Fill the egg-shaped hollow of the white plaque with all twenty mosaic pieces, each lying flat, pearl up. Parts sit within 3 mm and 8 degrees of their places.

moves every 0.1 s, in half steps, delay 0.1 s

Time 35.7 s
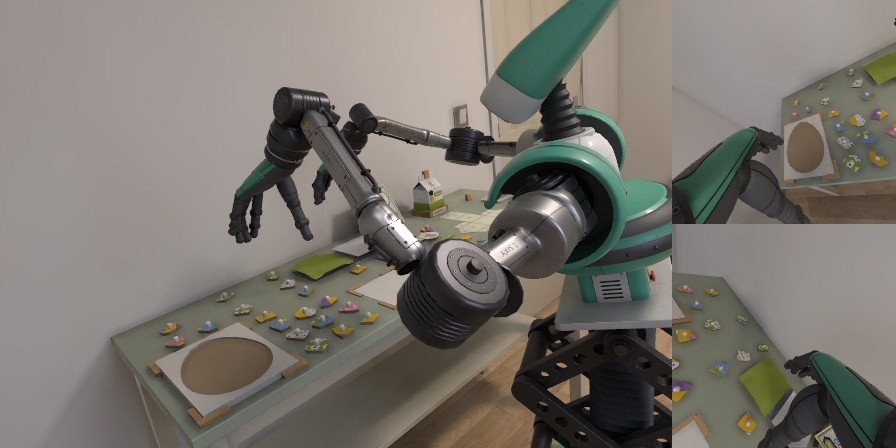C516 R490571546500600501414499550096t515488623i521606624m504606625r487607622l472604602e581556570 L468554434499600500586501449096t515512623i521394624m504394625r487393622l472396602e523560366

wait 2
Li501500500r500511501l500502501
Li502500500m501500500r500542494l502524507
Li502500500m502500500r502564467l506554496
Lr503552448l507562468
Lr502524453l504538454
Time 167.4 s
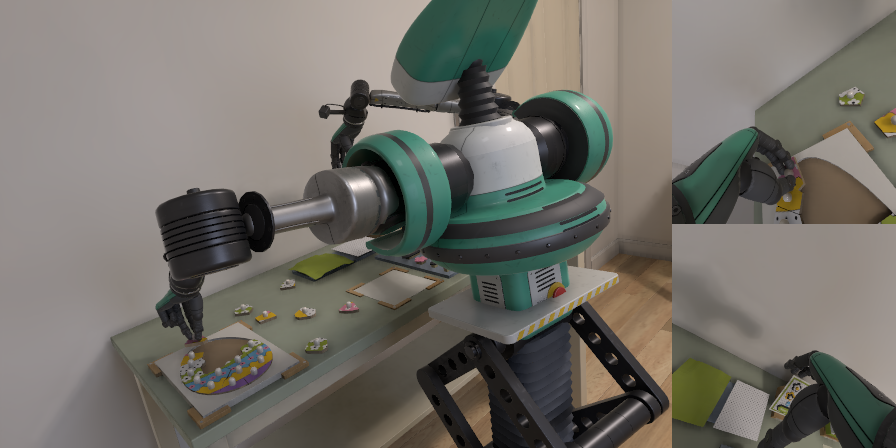C516 R499558583500600501450499587096t515488623i521606624m504606625r487607622l472604602e594533554 L406614471500600500572500431005t515464624i524444625m507443625r490459561l478460555e455536381

hold
hold
hold
hold
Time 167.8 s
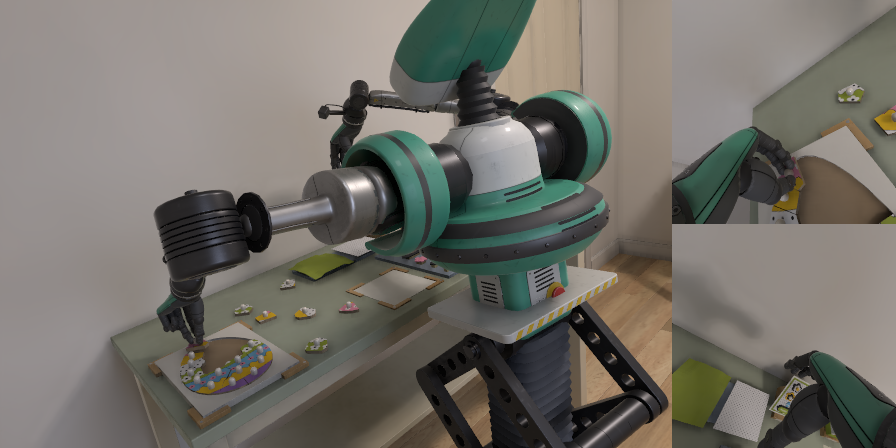C516 R499558583500600501450499587096t515488623i521606624m504606625r487607622l472604602e594533554 L406614471500600500573500431005t515464624i524444625m507443625r490459561l478460555e455536381

hold
hold
L500500502498506502500
L500502502498510502500
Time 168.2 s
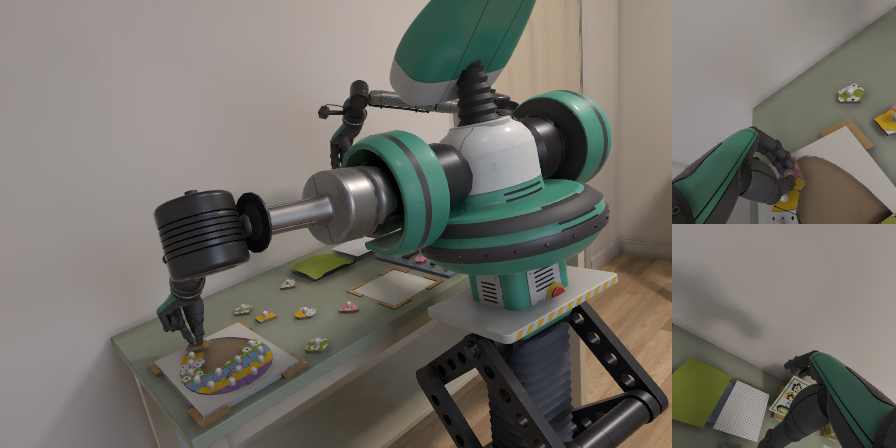C516 R499558583500600501450499587096t515488623i521606624m504606625r487607622l472604602e594533554 L406614471500600500572500431005t515464624i524444625m507443625r490459561l478460555e455536381

L500506502
L500510502
L500512500
L500512500
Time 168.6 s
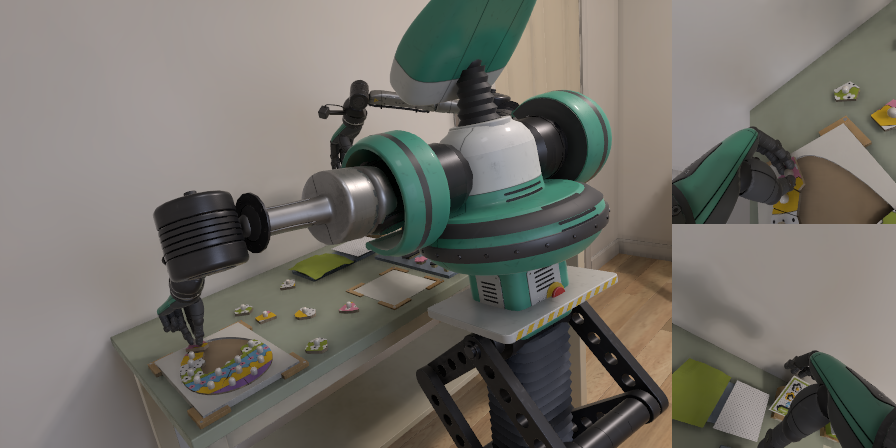C516 R499558583500600501450499587096t515488623i521606624m504606625r487607622l472604602e594533554 L406616472500600499569499428005t515464624i524444625m507443625r490459561l478460555e454537382

L500508498
hold
hold
hold
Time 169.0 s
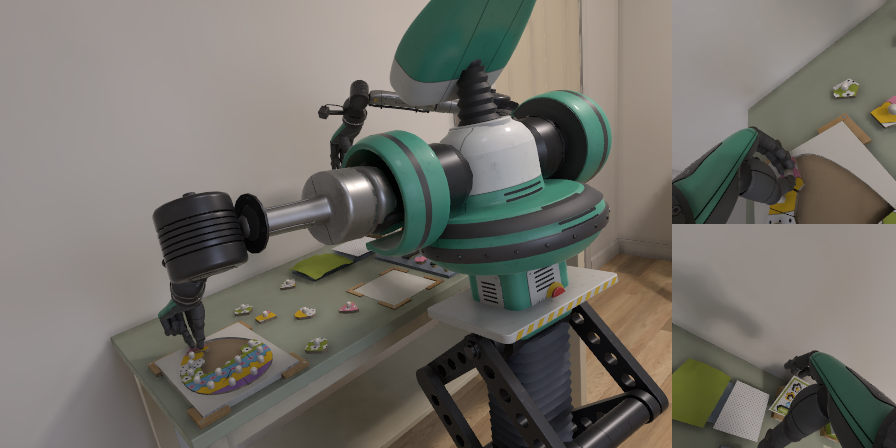C516 R499558583500600501450499587096t515488623i521606624m504606625r487607622l472604602e594533554 L406617472500600499570499428005t515464624i524444625m507443625r490459561l478460555e454537382

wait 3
L498500500498500500500
L495502497496500499500
hold
Li500501500
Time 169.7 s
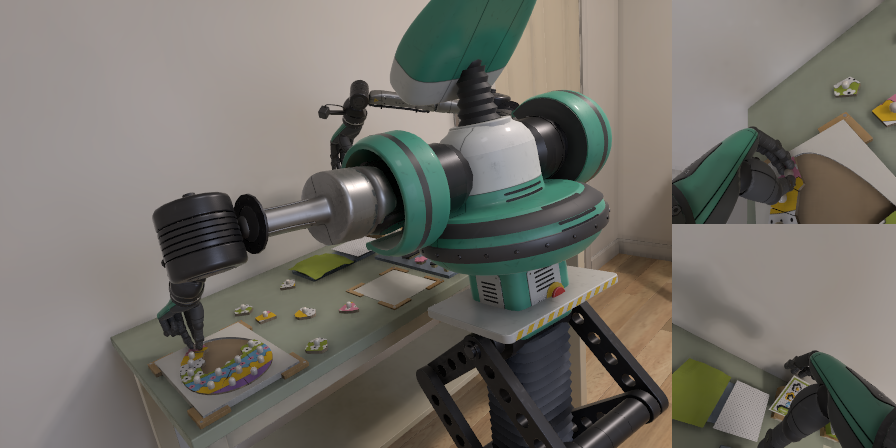C516 R499558583500600501450499587096t515488623i521606624m504606625r487607622l472604602e594533554 L405618471500600497570498428005t515464624i524444625m507443625r490459561l478460555e454537382

L500500500t500499500i500501500m500501500
Lt500501500i500499500m500499500
Lt500502500m500498500
Lt500502500i500497500m500498500
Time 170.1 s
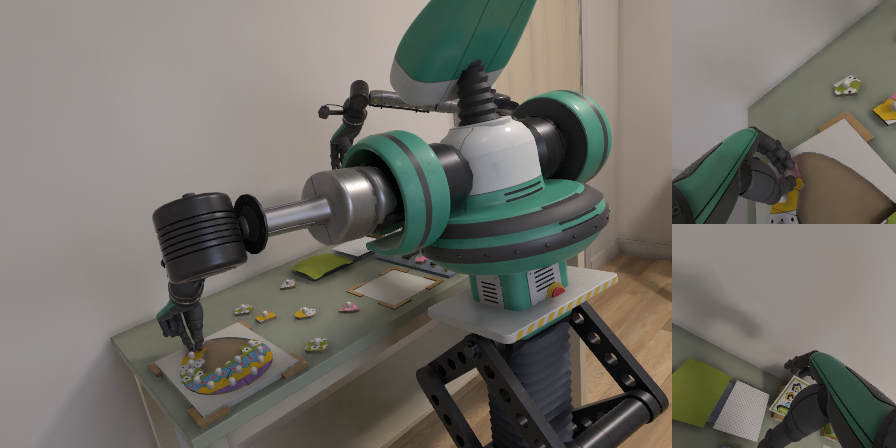C516 R499558583500600501450499587096t515488623i521606624m504606625r487607622l472604602e594533554 L405618471500600497570498428008t516466625i524443625m507442626r490459561l478460555e454537382

Lt500503500i500497500m500497500
Lt500503500i500495500m500495500r500500501l500500501
Lr500500502l500500502
Lr500501503l501501503
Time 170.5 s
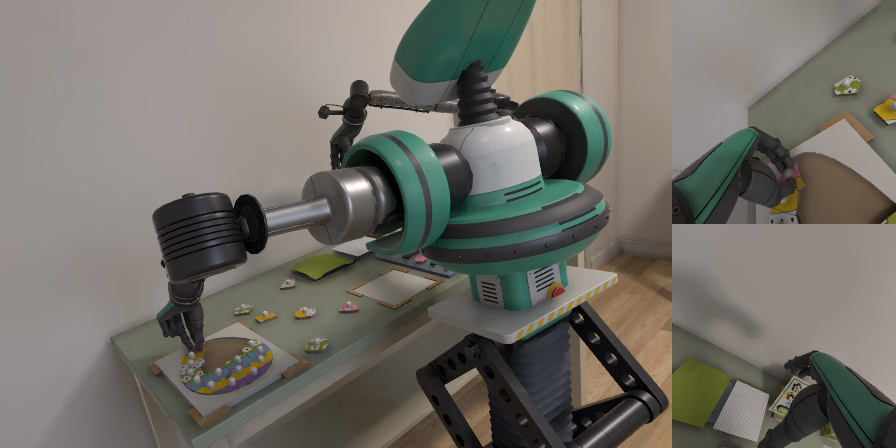C516 R499558583500600501450499587096t515488623i521606624m504606625r487607622l472604602e594533554 L405618471500600497570498428015t515469625i524439625m507438626r490459562l478460556e454537382

Lr500501503l501501503
L502496500500502500500r500500502
L502478502500506500500r500500502
L506458511500514500500l500500501
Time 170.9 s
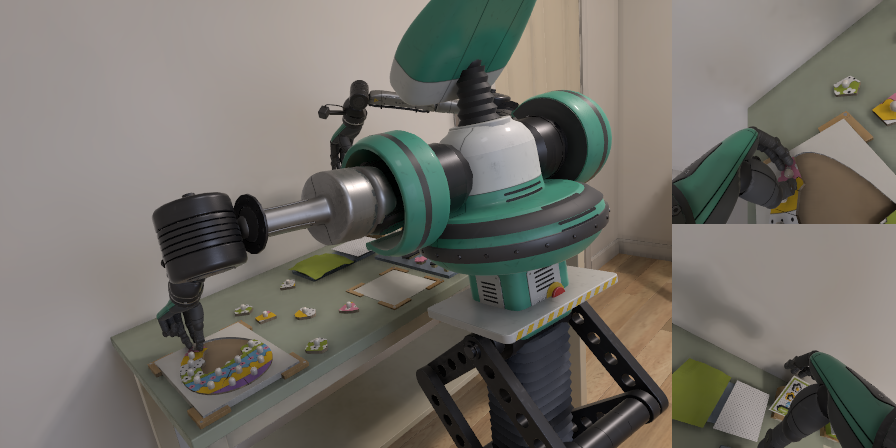C516 R499558583500600501450499587096t515488623i521606624m504606625r487607622l472604602e594533554 L405616471500600497568498427017t515469625i524438625m507437626r490460565l479461559e454537382

L525450544500534498500
L549456585500556498500
L562474610500570498500
L566490619500574498500
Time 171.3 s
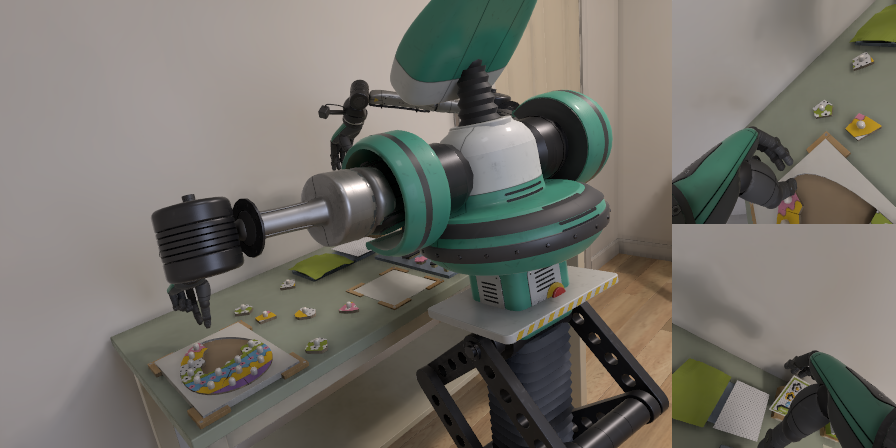C516 R499558583500600501450499587096t515488623i521606624m504606625r487607622l472604602e594533554 L414608486500600497540497408017t515469625i524438625m507437626r490460566l478461560e450540387

L567498621502574498500
L569500622502574498500
L570500620502574498500
L570500620502574498500
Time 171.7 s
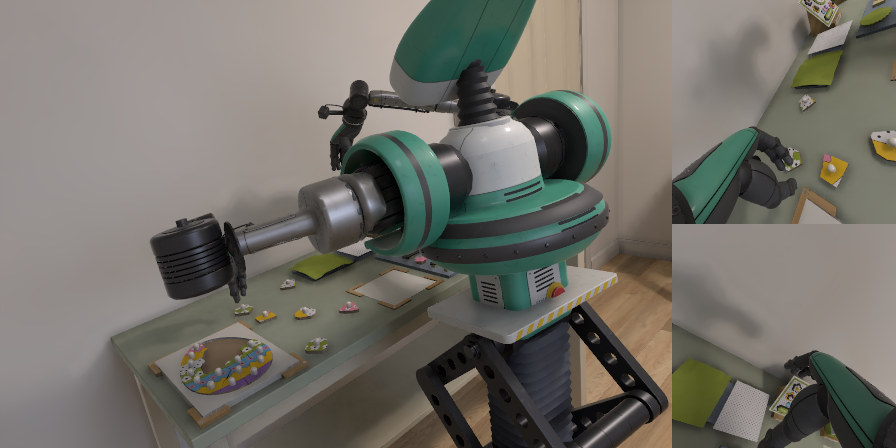C516 R499558583500600501450499587096t515488623i521606624m504606625r487607622l472604602e594533554 L428608510500600498488498401017t515469625i524438625m507437626r490460566l478461560e441552406

L570500620502574498500e483546633
L568500619502572500500
L563500614502568500500
L558502601502562500500
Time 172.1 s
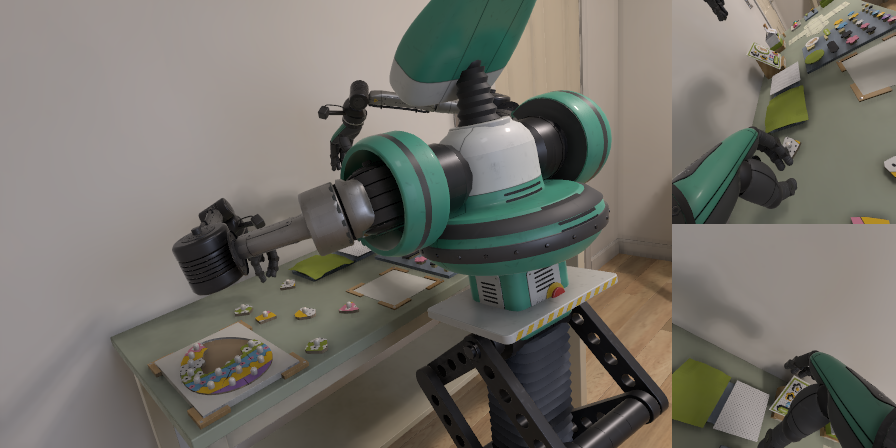C516 R499558583500600501450499587096t515488623i521606624m504606625r487607622l472604602e594533554 L441608535500600499441499419017t515469625i524438625m507437626r490460566l478461560e440561436

L544508571502546500500
L526512541502528500500
L511510517500514500500
hold
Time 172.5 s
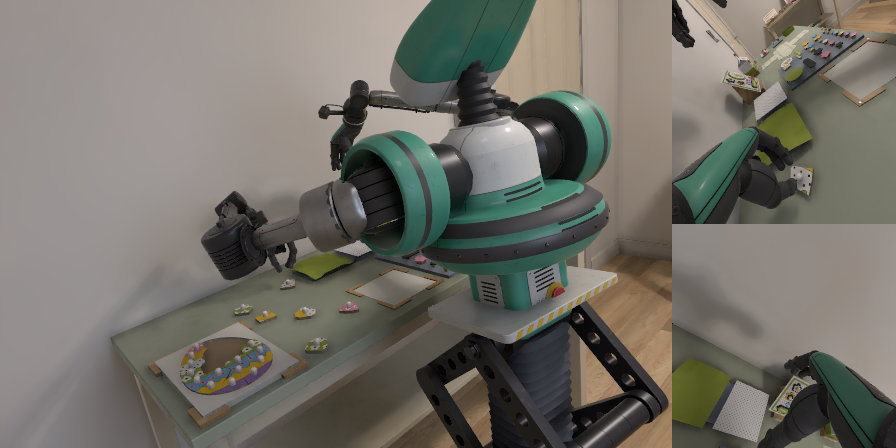C516 R499558583500600501450499587096t515488623i521606624m504606625r487607622l472604602e594533554 L448610545500600499424500436017t515469625i524438625m507437626r490460566l478461560e445563451

hold
hold
hold
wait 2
L498518498502500500500
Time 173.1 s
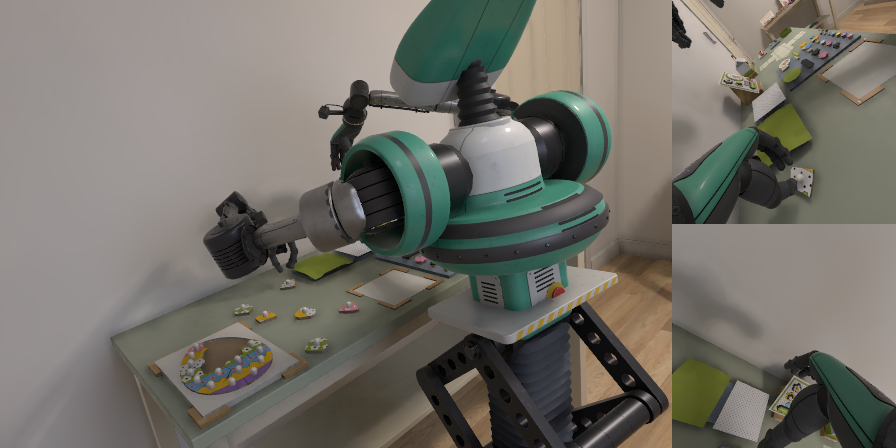C516 R499558583500600501450499587096t515488623i521606624m504606625r487607622l472604602e594533554 L448610545500600499423500436017t515469625i524438625m507437626r490460566l478461560e445563452

L498536498
L498544498
L500540500
L500528500
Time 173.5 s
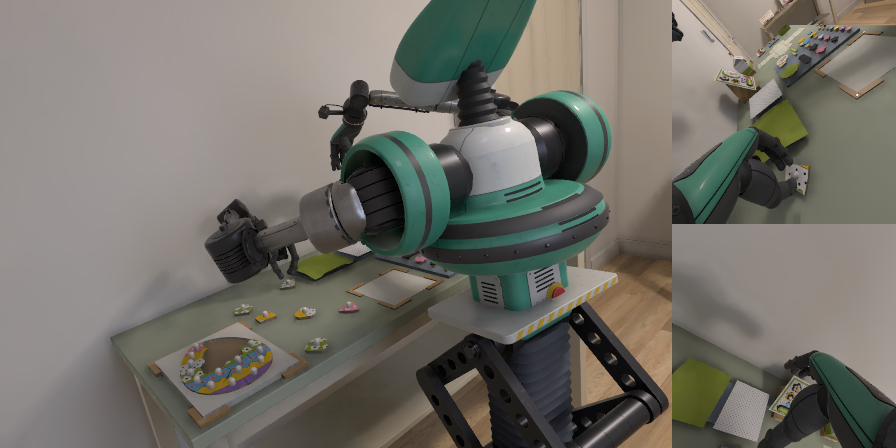C516 R499558583500600501450499587096t515488623i521606624m504606625r487607622l472604602e594533554 L447617545500600500423500436017t515469625i524438625m507437626r490460566l478461560e446566451

L500516500
hold
Lt500497500i500502500m500503500
Lt500494500i500504500m500505500
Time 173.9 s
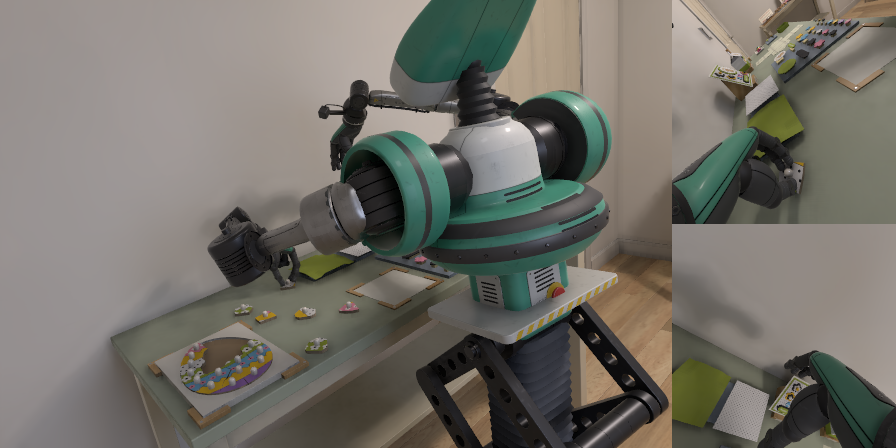C516 R499558583500600501450499587096t515488623i521606624m504606625r487607622l472604602e594533554 L447620545500600500423500436017t515469625i524438625m507437625r490460566l478461560e446567451

Li500504500m500505500
Lt500494500i500505500m500506500
Lt500497499i499501500m500502499
Lt500496499i499501500m500502499r500500498l501500498
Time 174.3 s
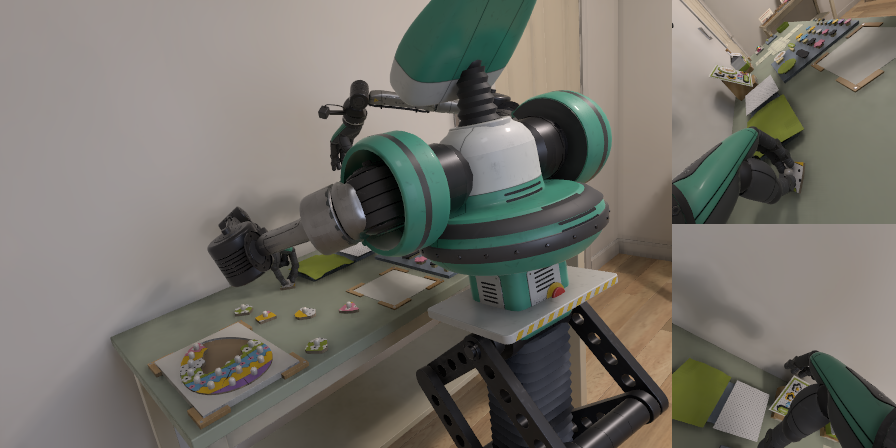C516 R499558583500600501450499587096t515488623i521606624m504606625r487607622l472604602e594533554 L447620545500600500423500436007t515464625i524442625m507442626r490460566l478461560e446567451

Lt500494498i499502499m500503498r500500497
L500498500l501500497
L500492498500498500500r500500497e495490495
L500476498500490500500
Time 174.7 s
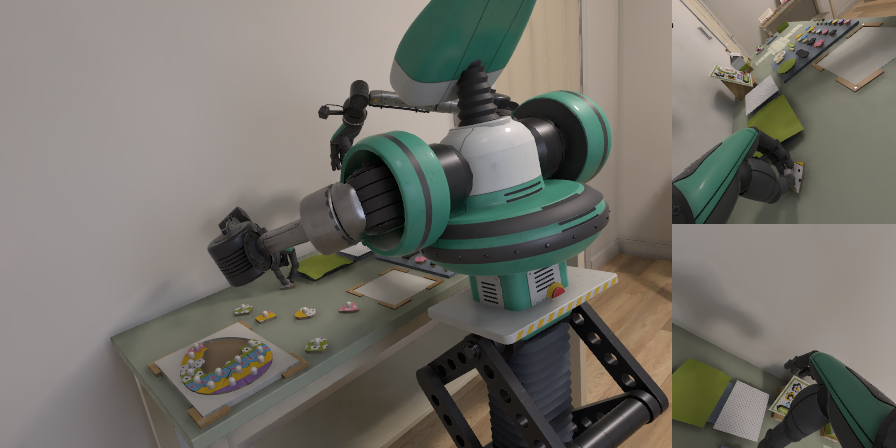C516 R499558583500600501450499587096t515488623i521606624m504606625r487607622l472604602e594533554 L447619545500600500424500435005t515463624i523443625m507442625r490460563l479461557e446566451

L498462491502476500500r500499498l500499499
L491452467502450500500
L485452439500428500500
L479462418500414500500
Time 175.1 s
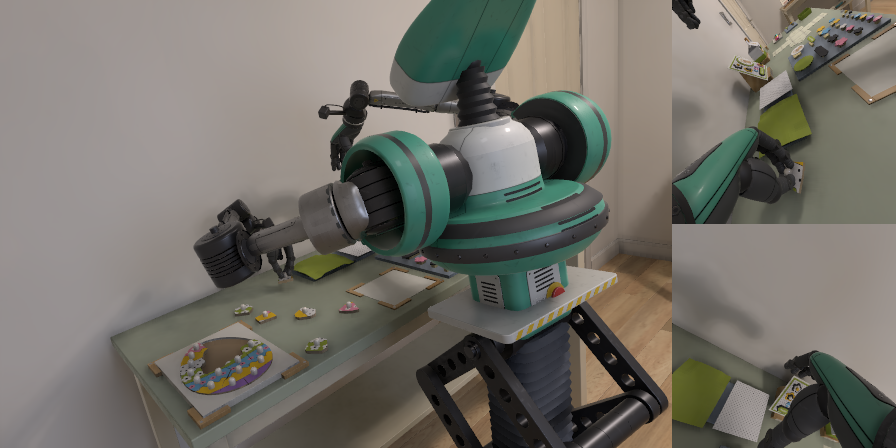C516 R499558583500600500450500586096t515488623i521606624m504606625r487607622l472604602e594533554 L445611539499600500448500415005t515463624i523443625m507442625r490459561l479460556e441562437

L480478407500410498500
L480490405502410498500
L480494405502410498500
L478498405500410498500
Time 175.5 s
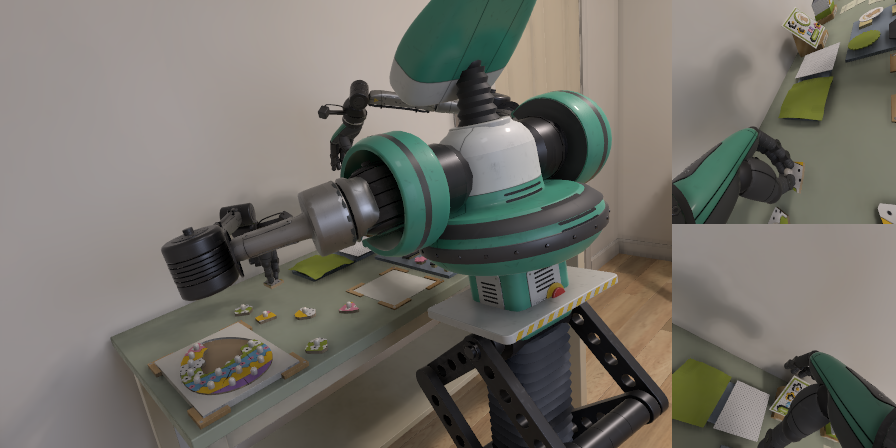C516 R499558583500600501450499586096t515488623i521606624m504606625r487607622l472604602e594533554 L441608520499600501508501400005t515463624i523443625m507442625r490459561l479460556e441554411

L476498405500410498500
L476498407500410498500
L476500407498410498500
L476500407498408498500
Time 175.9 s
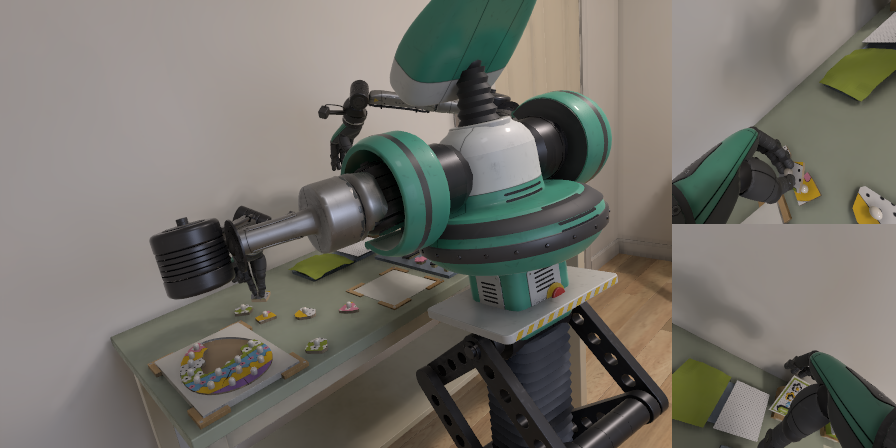C516 R499558583500600501450499587096t515488623i521606624m504606625r487607622l472604602e594533554 L436608500500600502566501424005t515463624i523443625m507442625r490459561l479460556e445547396

L474500406498408500500
L474498404498408500500
L476502407498410500500
L478512415498414498500
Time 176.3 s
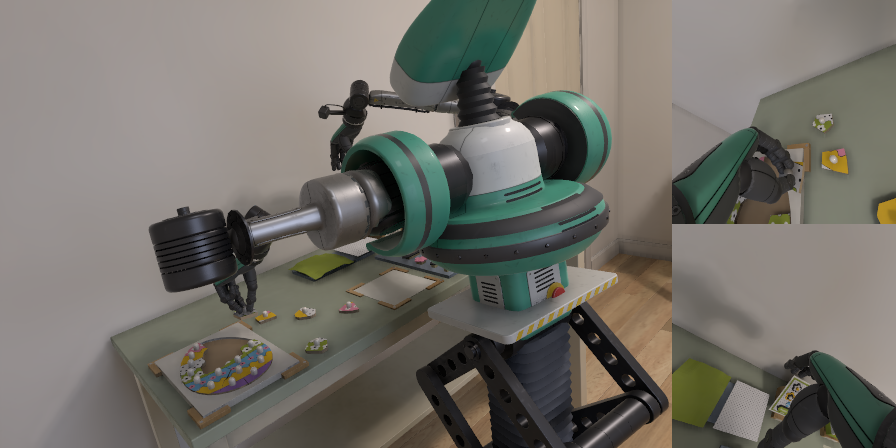C516 R499558583500600501450499587096t515488623i521606624m504606625r487607622l472604602e594533554 L431608481500600503598501478005t515463624i523443625m507442625r490459561l479460556e448542390

L481522428497424497500
L487530456496450499500
L496534483496478499500
L500524498
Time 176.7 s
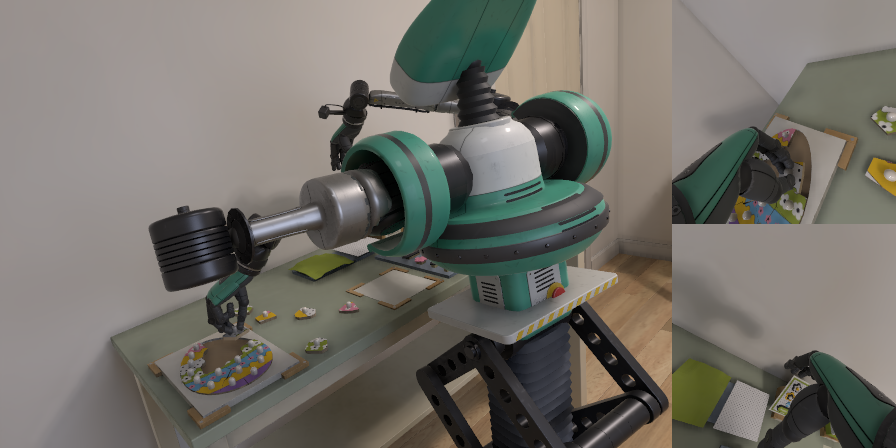C516 R499558583500600501450499587096t515488623i521606624m504606625r487607622l472604602e594533554 L428613471500600502599500515005t515463624i523443625m507442625r490459561l479460556e448543391

L500510500498498500500
L500500500
hold
hold
hold
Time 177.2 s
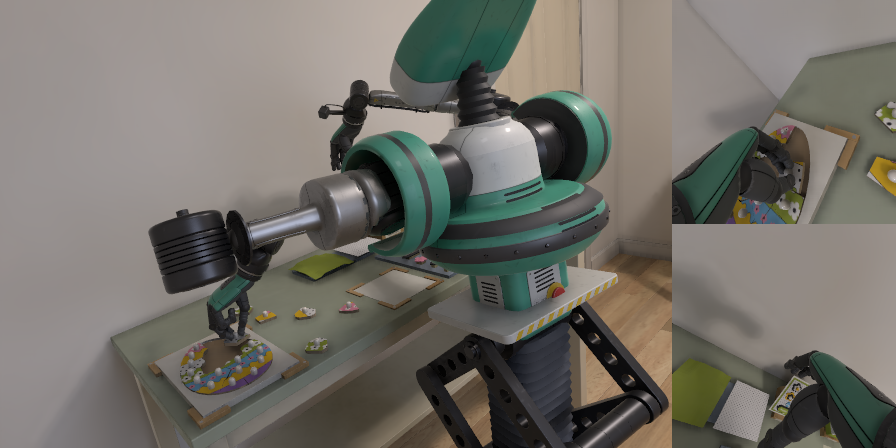C516 R499558583500600501450499587096t515488623i521606624m504606625r487607622l472604602e594533554 L428615471500600501599500516005t515463624i523443625m507442625r490459561l479460556e447544392

hold
L502500500500502498500
L502504500
L502512500500502498500
L502518500
L504514501
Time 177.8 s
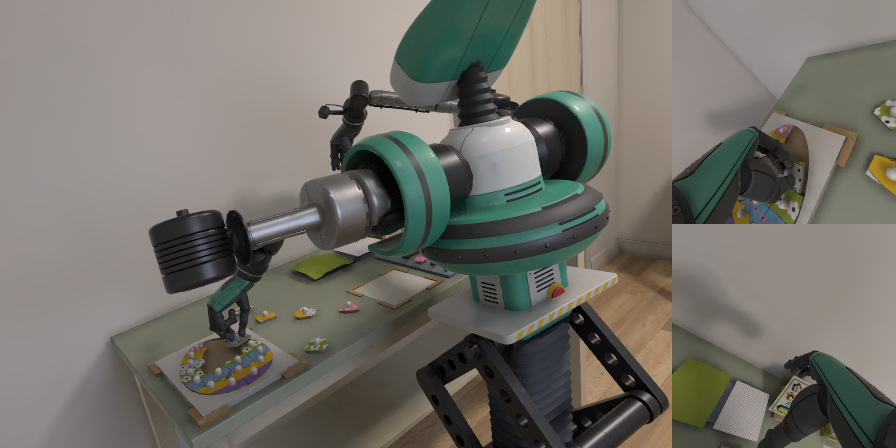C516 R499558583500600501450499587096t515488623i521606624m504606625r487607622l472604602e594533554 L428616471501600501599498515005t515463624i523443625m507442625r490459561l479460556e447544392

L506506501
L504502501
L502502498t500496499i500501500m499503500
Lt500499500m500501500
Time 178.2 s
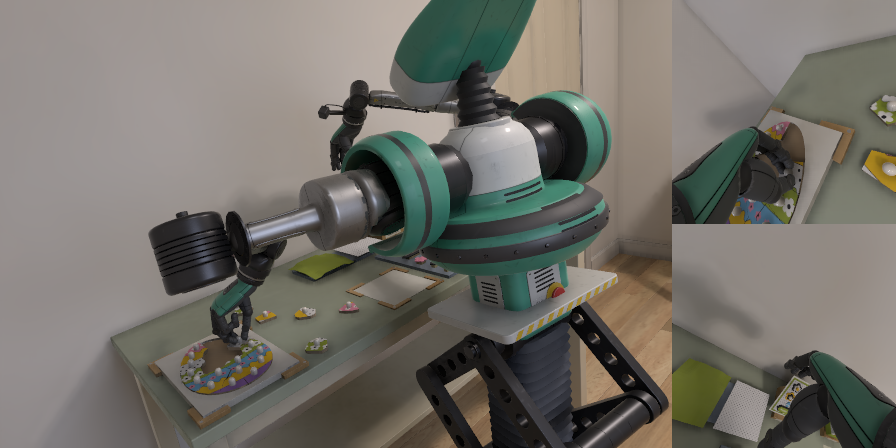C516 R499558583500600501450499587096t515488623i521606624m504606625r487607622l472604602e594533554 L429618472501600501599499515005t515463624i523443625m507442625r490459561l479460556e447545392

Lt500501500i500499500m500499500
L500500500t500501500
Lt500502500i500497500m500498500
Lt500503500i500497500m500497500
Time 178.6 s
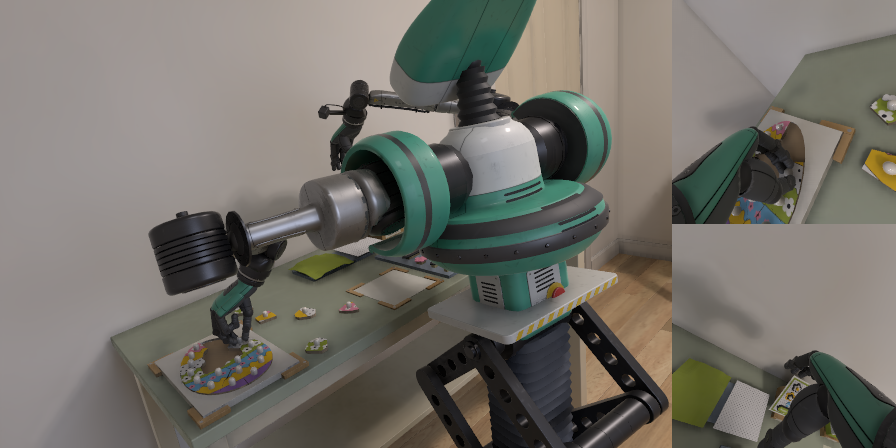C516 R499558583500600501450499587096t515488623i521606624m504606625r487607622l472604602e594533554 L429618471501600501599498515008t515465625i523442625m507441625r490459561l479460556e447545392

Lt500504500i500496500m500495500
Li500498500
Lm500498500
Lt500501500r500500501
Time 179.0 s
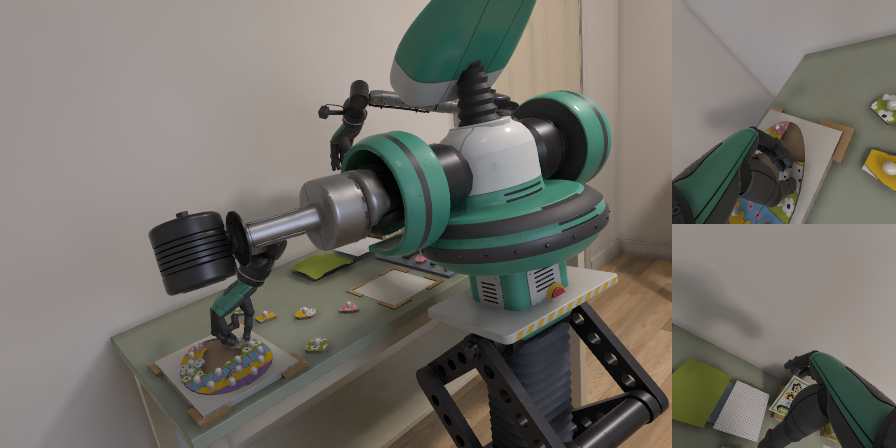C516 R499558583500600501450499587096t515488623i521606624m504606625r487607622l472604602e594533554 L429618471501600501599498515016t515469625i523438625m507437625r490459561l479460556e447545392

L500496500500502500500
L500482500500506500500
L499466504500516500500r500500501l500500501
L498456518500546500500r500500502l500500502e519482471
L494458536502574500500i500499500e525480461
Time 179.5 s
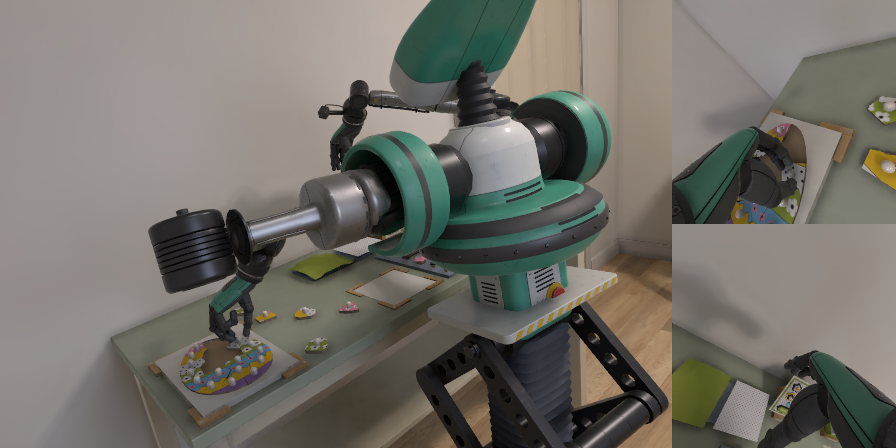C516 R499558583500600501450499587096t515488623i521606624m504606625r487607622l472604602e594533554 L429614472501600501600498506016t515469625i523438625m507437625r490459562l478460556e449542389

L491468549502588500500r500500502l500500502
L491480559502592500500r500500502
L490492563502594500500
L488496565502594500500l501501501
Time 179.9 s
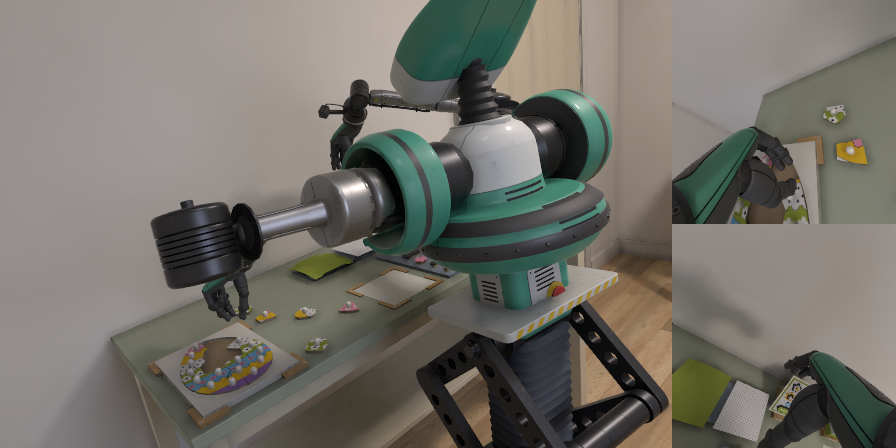C516 R499558583500600501450499587096t515488623i521606624m504606625r487607622l472604602e594533554 L427608482501600500585499447017t515469625i523437625m507437625r490459565l478460559e451540385

L488498565502592500500r500501501
L488498563502590500500
L488500563502590500500
L488502563502590500500
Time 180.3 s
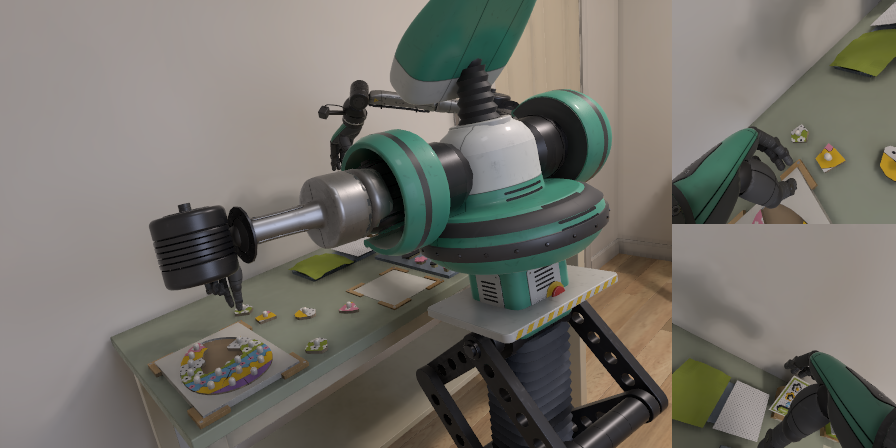C516 R499558583500600501450499587096t515488623i521606624m504606625r487607622l472604602e594533554 L425607495501600499536499407017t515469625i523437625m507437625r490460566l479461559e447544392

L488502563502590500500
L490500563502592500500
L491500561502590500500
L491502557502584500500
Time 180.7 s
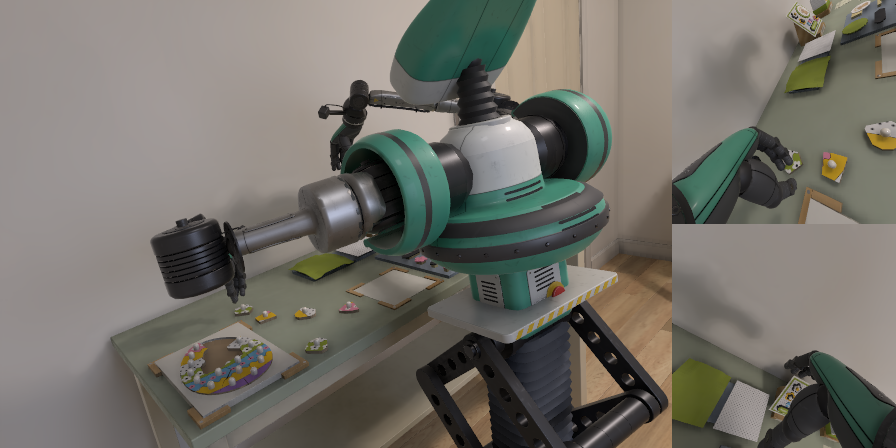C516 R499558583500600501450499587096t515488623i521606624m504606625r487607622l472604602e594533554 L423608508501600499473500404017t515469625i523437625m507437625r490460566l479461559e441553410

L495506542502564500500
L499510524500542500500
L498508508500522502500
hold
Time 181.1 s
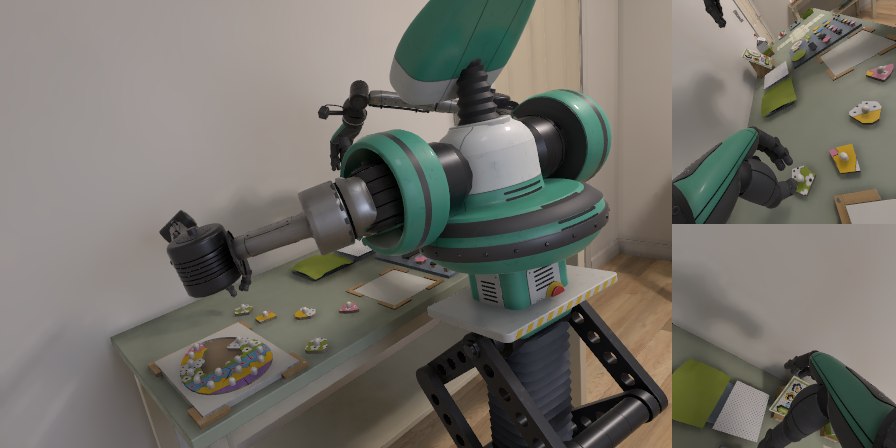C516 R499558583500600501450499587096t515488623i521606624m504606625r487607622l472604602e594533554 L422609516501600500437500422017t515469625i523437625m507437625r490460566l479461559e440558425

hold
hold
hold
hold
hold
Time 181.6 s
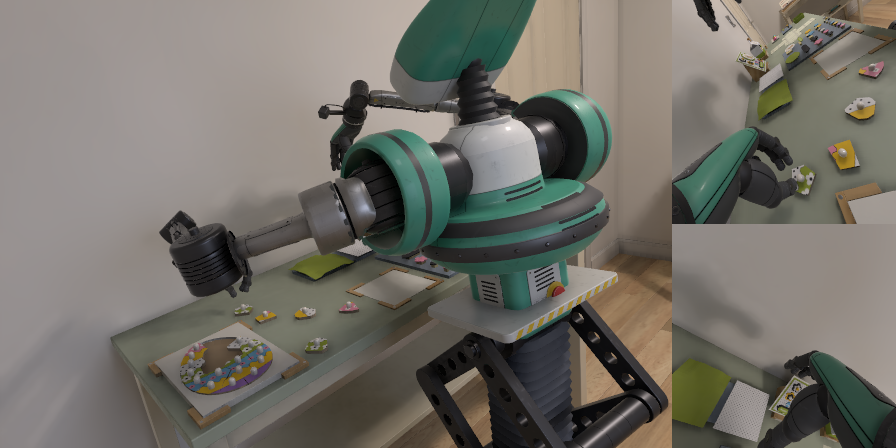C516 R499558583500600501450499587096t515488623i521606624m504606625r487607622l472604602e594533554 L422609516500600500436500423017t515469625i523437625m507437625r490460566l479461559e440558425

L500518498
L500538498
L500548498
L500542500
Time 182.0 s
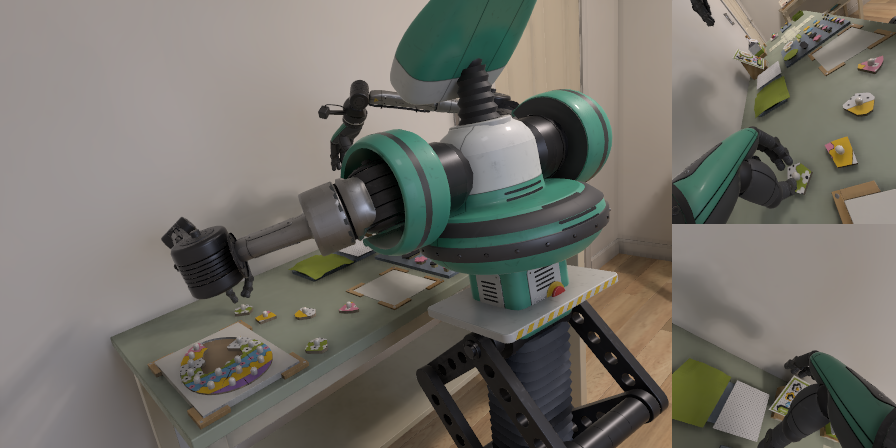C516 R499558583500600501450499587096t515488623i521606624m504606625r487607622l472604602e594533554 L422616515500600500436500423017t515469625i523437625m507437625r490460566l479461559e440560425

L500530500
L500516500
hold
L500502498t500496500i500502500m500503500
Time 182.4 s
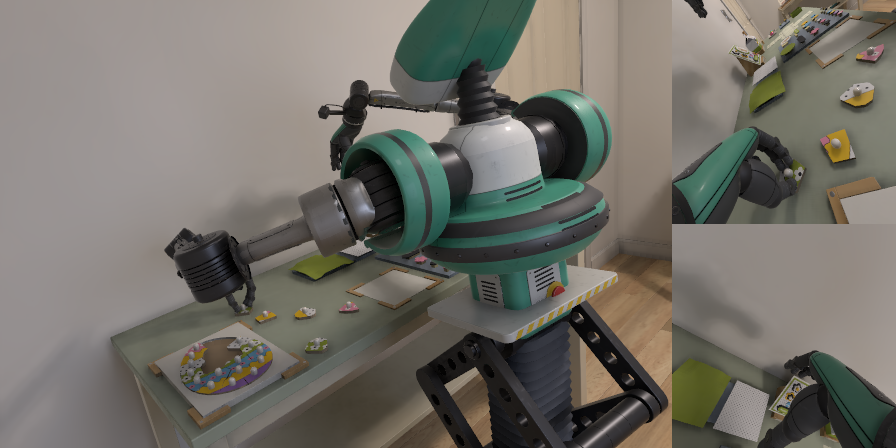C516 R499558583500600501450499587096t515488623i521606624m504606625r487607622l472604602e594533554 L422620516500600500436500423017t515469625i523437625m507437625r490460566l479461559e440562425

Lt500494500i500504500m500505500
Li500504500m500505500
Lt500494499i500505500m500505500
Lt500498499i500501500m500501499
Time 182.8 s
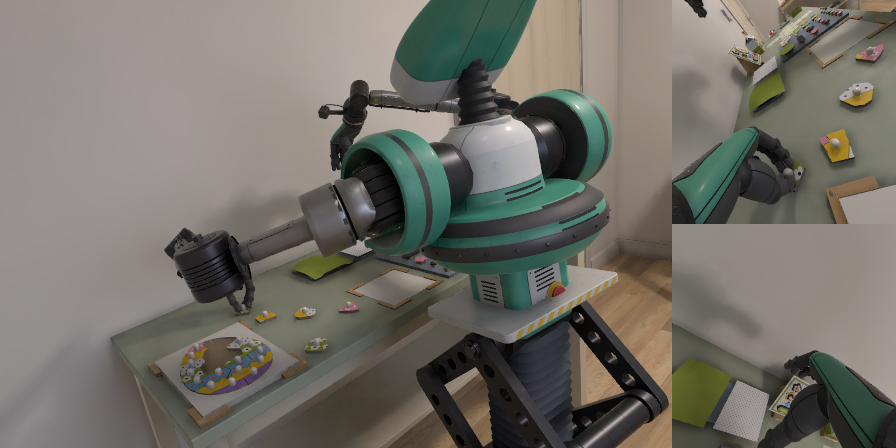C516 R499558583500600501450499587096t515488623i521606624m504606625r487607622l472604602e594533554 L422620515500600500436500423008t515464625i524441625m507441626r490460566l479461559e440561425

Lt500495498i500501499m499502498r500500499l500500499
Lm499501499r500500497l500500498
L500498500m500502500l500500497
L500490500r500500497
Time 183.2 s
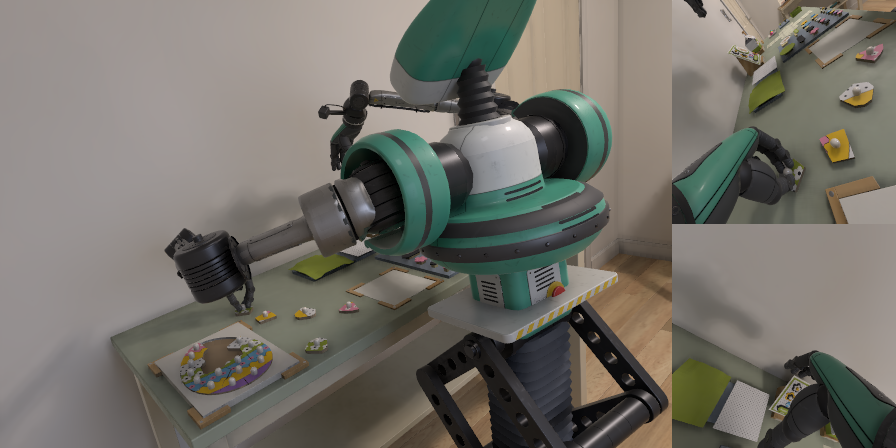C516 R499558583500600501450499587096t515488623i521606624m504606625r487607622l472604602e594533554 L422620515500600500436500423006t515463624i524442625m506441625r490460564l479461558e440561425

L501472496500496500500m500503499r500499498l500499498
L500454482500488500500r500499498e495472466
L503444441500476500500
L506448399500464498500
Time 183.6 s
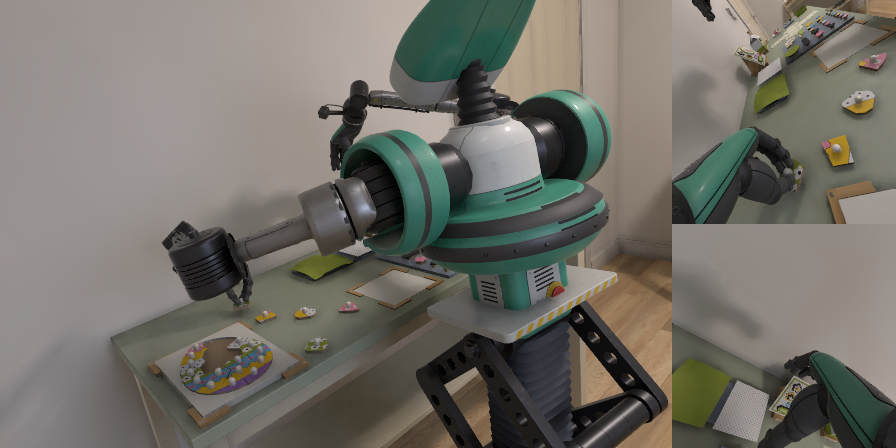C516 R499558583500600500450500587096t515488623i521606624m504606625r487607622l472604602e594533554 L422612511500600500443500418006t515463624i524442624m506441625r490459561l478460556e440557417

L509464369500458498500
L511484359500456498500
L511494357498456498500
L511500359498456498500e580420387
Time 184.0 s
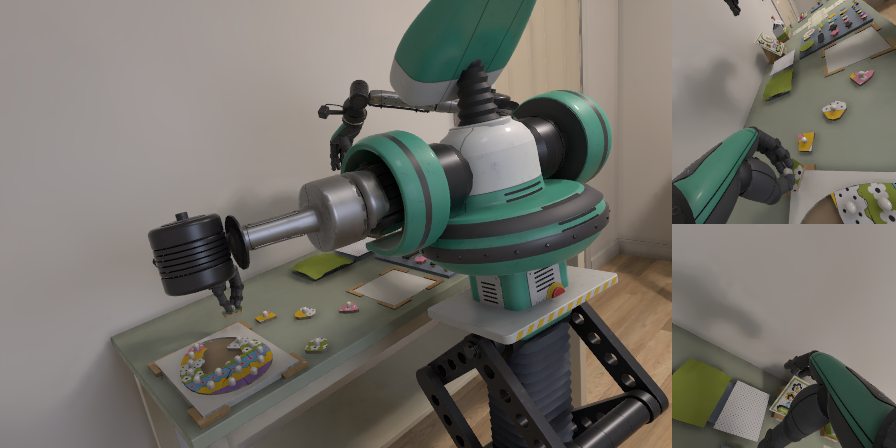C516 R499558582500600501450499586096t515488623i521606624m504606625r487607622l472604602e594533554 L423608483500600500470500404006t515463624i524442624m506441625r490459561l478460556e449541388

L511508369498460500500
L509518387500464500500
L505528429500476500500
L501534469498488498500
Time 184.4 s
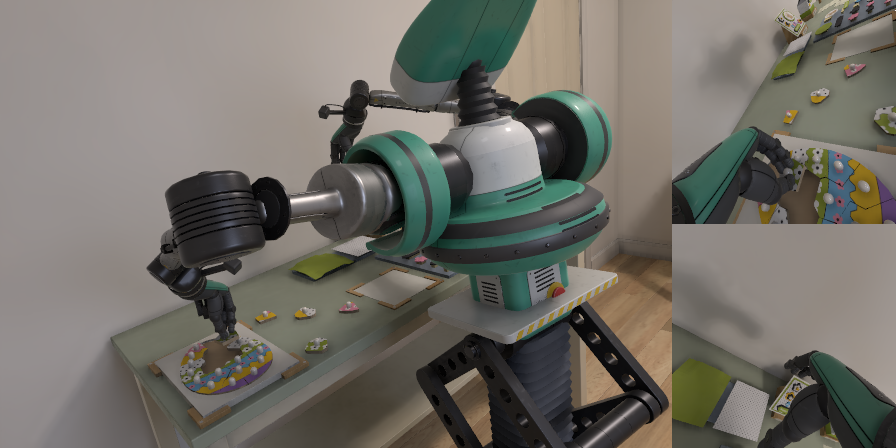C516 R500558583500600501450499587096t515488623i521606624m504606625r487607622l472604602e594533554 L425611461500600500495500400006t515463624i524442624m506441625r490459561l478460556e464530373

L499524496
L498510502498500500500
hold
hold
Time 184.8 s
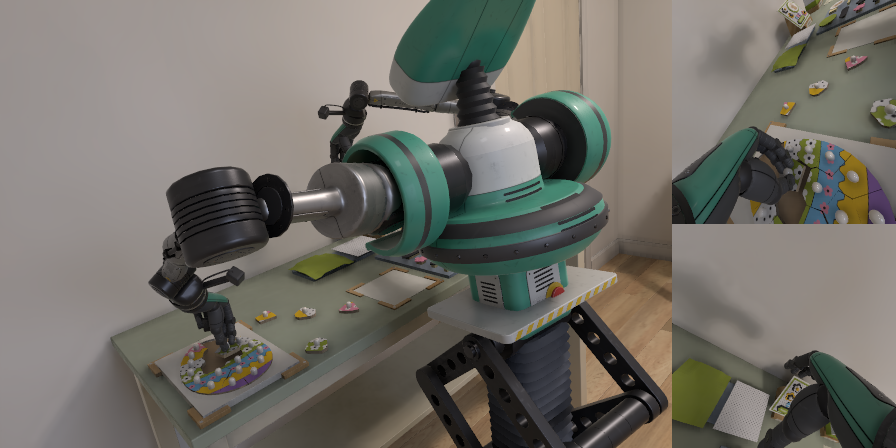C516 R499558583500600501450500587096t515488623i521606624m504606625r487607622l472604602e594533554 L425614460501600499496499400006t515463624i524442624m506441625r490459561l478460556e463530374

hold
L500500500
hold
Lt499497499
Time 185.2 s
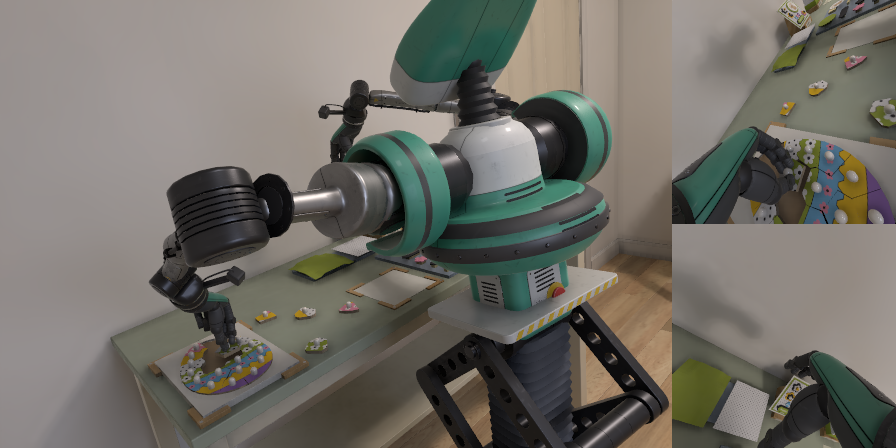C516 R499558583500600501450499587096t515488623i521606624m504606625r487607622l472604602e594533554 L425614460501600499496499400006t515463624i524442624m506441625r490459561l478460556e463530374

hold
hold
L500502498503508503500
L501506496505514503500
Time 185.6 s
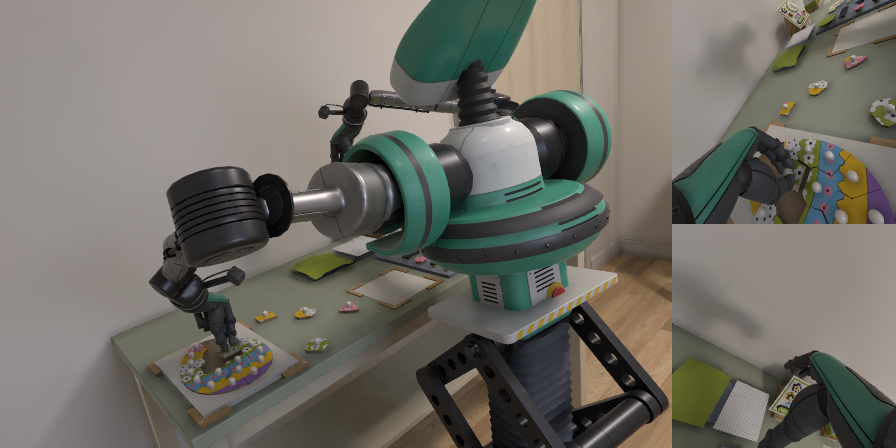C516 R499558583500600501450499587096t515488623i521606624m504606625r487607622l472604602e594533554 L425614460500600500494500400006t515463624i524442624m506441625r490459561l478460556e463530374

L500514498503512503500
L502520500
L504516501
L506508501
